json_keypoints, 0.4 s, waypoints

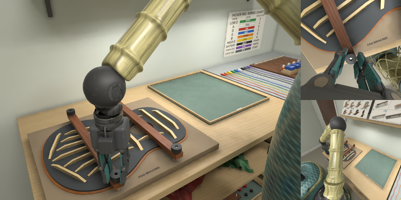R 445 331 88, 0 -1 -100, -74 -67 1, 29. Base. Camera 63 554 501, 66 -60 -45, -68 -73 -2
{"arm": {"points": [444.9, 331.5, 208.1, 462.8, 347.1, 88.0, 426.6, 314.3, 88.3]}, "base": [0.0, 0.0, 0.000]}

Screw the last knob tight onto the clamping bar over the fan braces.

{"arm": {"points": [444.4, 331.0, 209.6, 448.3, 360.5, 89.5, 441.6, 300.1, 89.8]}, "base": [-0.1, 0.2, 0.000]}
